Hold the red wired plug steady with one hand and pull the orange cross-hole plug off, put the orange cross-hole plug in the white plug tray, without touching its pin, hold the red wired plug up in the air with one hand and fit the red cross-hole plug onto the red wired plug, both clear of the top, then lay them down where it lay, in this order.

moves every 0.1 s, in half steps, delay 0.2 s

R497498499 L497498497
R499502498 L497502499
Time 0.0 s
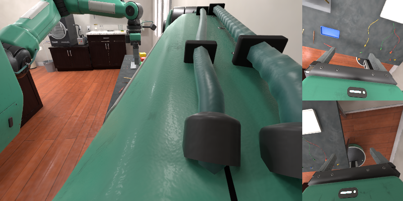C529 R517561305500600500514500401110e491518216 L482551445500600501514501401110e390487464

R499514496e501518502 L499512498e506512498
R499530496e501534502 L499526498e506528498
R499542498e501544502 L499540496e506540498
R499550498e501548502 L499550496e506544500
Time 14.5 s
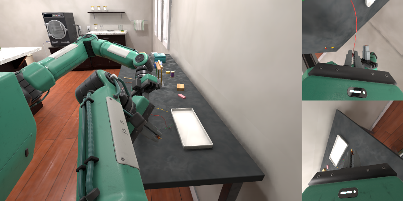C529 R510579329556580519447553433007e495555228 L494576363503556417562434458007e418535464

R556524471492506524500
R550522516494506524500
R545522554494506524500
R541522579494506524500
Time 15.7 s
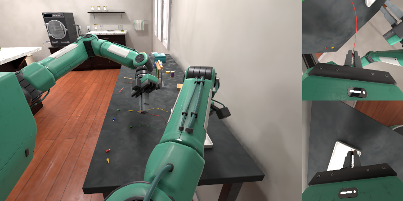C529 R542596356504600501422504438007e494557278 L494576363503556417562434458007e418535464

R505536509
R500524500
R497510499
hold
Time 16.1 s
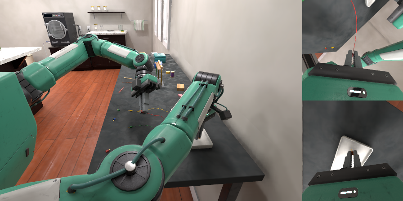C529 R544604362499600500421499438007e492560285 L494576363503556417562434458007e418535464

hold
R497498497
hold
hold
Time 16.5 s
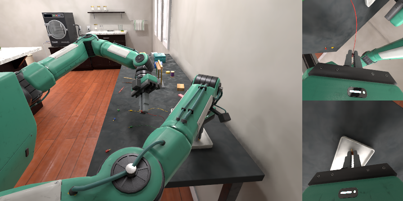C529 R544605362500600500421499438007e492561285 L494576363503556417562434458007e418535464

R497502499
R497508499 L497498499
R497510497
R499510496
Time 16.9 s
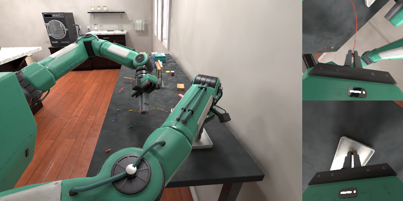C529 R544606362500600500421499438007e492561285 L494576363503556417562434458007e418535464

R499508496
R497498497
hold
hold
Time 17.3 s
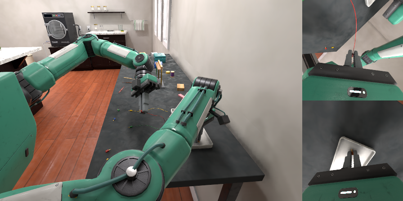C529 R544607362500600500421500438007e492562285 L494576363503556417562434458007e418535464

hold
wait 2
R499496498
R499496498500500500511
hold
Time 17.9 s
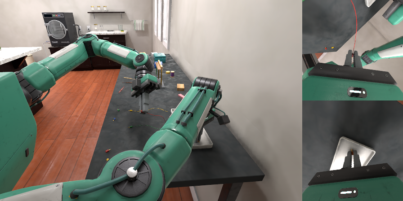C529 R544607362500600500421499438007e492562285 L494576363503556417562434458007e418535464

hold
hold
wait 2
R496486495
R491472488502500499516
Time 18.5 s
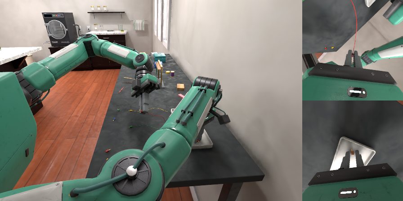C529 R544607362500600500421499438018e492562285 L494576363503556417562434458007e418535464

R478466470
R464470449
R451480429
R441490415499498503500
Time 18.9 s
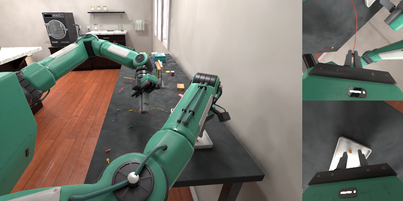C529 R541601358500600500421500438034e495561275 L494576363503556417562434458007e418535464

R439494409e512518398
R437496410500498500500e507500395
R437496410500498500500e500488396
R437496410e494494402
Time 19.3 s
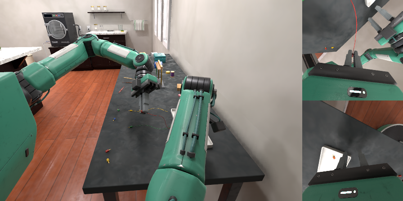C529 R529599340500600500422500437034e498564251 L494576363503556417562434458007e418535464

R437498410e488486402 Le502504499
R436496417499498503500e485474407
R434494443e486484439
R428496473499498503500e493498469
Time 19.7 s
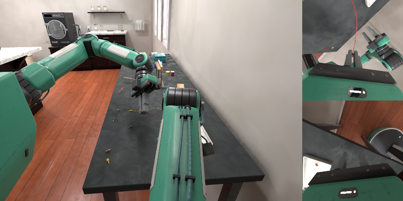C529 R516599321501600500423501437034e496560229 L494576363503556417562434458007e418535464

R424496515501498502500e503500509
R422494550
R420494566
R418496568500498500500
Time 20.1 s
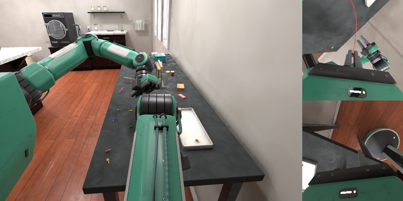C529 R500598319500600501424501436034e496559229 L494576363503556417562434458007e418535464

R418496568
R420496567501498502500
R419496570501498502500
R420496567500498500500
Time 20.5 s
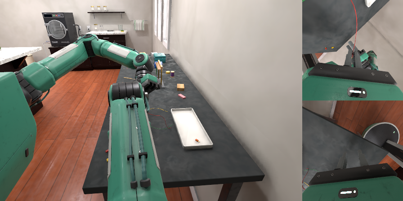C529 R483598334501600500424501435034e498558246 L494576363503556417562434458007e418535464

R425498562500498500500
R434504552
R458518530
R479530508
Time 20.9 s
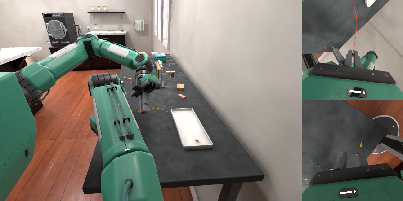C529 R466598349500600500425500434034e497557265 L494576363503556417562434458007e418535464

R495528493e502512493
R500520489
R501510491502498499500
hold
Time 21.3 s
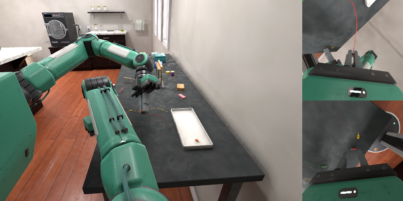C529 R462603351500600500425500434034e497560266 L494576363503556417562434458007e418535464

R499498498
hold
hold
hold
R499500496500500500497
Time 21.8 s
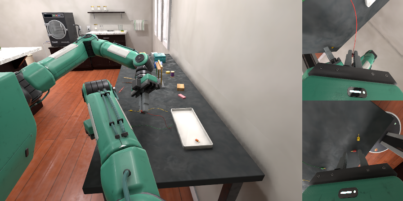C529 R462604350500600501426501433034e497560265 L494576363503556417562434458007e418535464

R500504494498498501500
R502508493
R502508493
R500508494
R500508494
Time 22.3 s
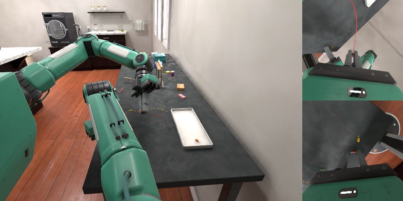C529 R463606349500600500426500432031e497561264 L494576363503556417562434458007e418535464

R502508493
R502508493
R500508494
R500508494
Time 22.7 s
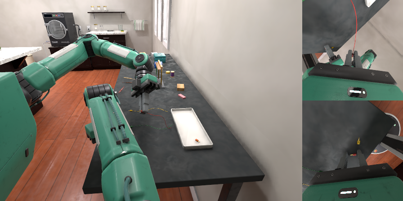C529 R464608348500600500426500432031e497562263 L494576363503556417562434458007e418535464

R497498499
hold
hold
hold
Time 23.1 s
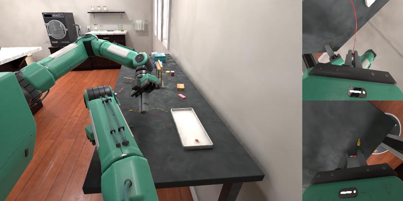C529 R463608348500600500426500432031e497562263 L494576363503556417562434458007e418535464

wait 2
R499498496500500500497
R497496497500500500496
hold
R497498499500500500497
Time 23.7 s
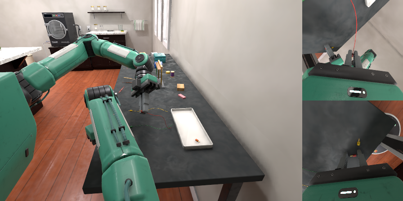C529 R463608348500600500426500432027e497562263 L494576363503556417562434458007e418535464

hold
R499498498502500499497
hold
R499498498500500500497
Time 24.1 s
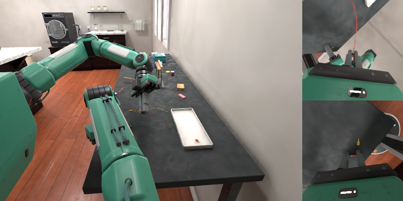C529 R463608348500600500426499432021e497562263 L494576363503556417562434458007e418535464

hold
hold
R499488498499498498500
R499478498499496496500
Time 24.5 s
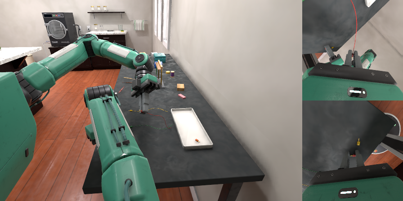C529 R463608348500600500426500432020e497562263 L494576363503556417562434458007e418535464

R501472497498490490500
R506470498496484484500
R509474501493480481500
R511480500492476477500e494446519
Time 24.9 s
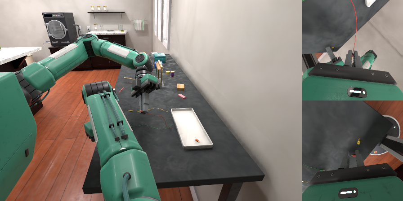C529 R464603348505600499430503428020e497557265 L494576363503556417562434458007e418535464

R513484500494474477500e490426514
R513484500494474477500e490440514
R513484500491474476500e491458516
R511484500491474476500
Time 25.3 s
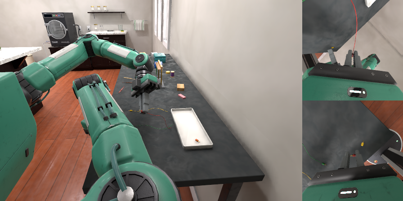C529 R467599349522597496446509417020e495544269 L494576363503556417562434458007e418535464

R511484500494474477500
R511482502494474477500
R511482502494474477500
R510484503494474477500
